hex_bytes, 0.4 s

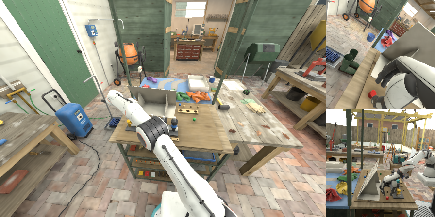R -293 639 710, 0 100 3, 23 -3 97, 36, tips 22 37 177, 34 95 178, 9 95 178, -14 57 94, -30 55 84. Base. Head 6 40. Camera 711, 0 64 77, 100 0 0

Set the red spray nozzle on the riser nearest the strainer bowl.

8027D48A0800800800BB5800800800800800800800800800800800800800800800800800800800800
